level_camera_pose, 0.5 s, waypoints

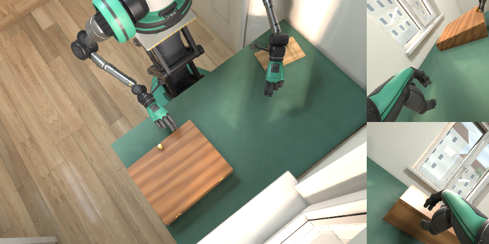R -211 1305 451, 39 77 -51, 48 -64 -60, 31, tips 15 24 125, 24 70 126, 6 70 126, -10 40 66, -21 39 59. L 231 1292 609, -3 97 -25, 14 25 96, 39, tips 15 -20 125, 24 -74 125, 6 -74 125, -10 -40 66, -21 -39 60. Base. Camera 2203, -11 93 34, 99 12 0
R447826363539577449548436440031t500500500i500500500m500500500r500500500l500500500 L558823402497597475514525596039t500500500i500500500m500500500r500500500l500500500 B500500500

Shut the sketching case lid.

R446823365539578450548437439040t500494500i500506500m500506500 L557820403497597475514526596049t500507500i500494500m500494500l501500499
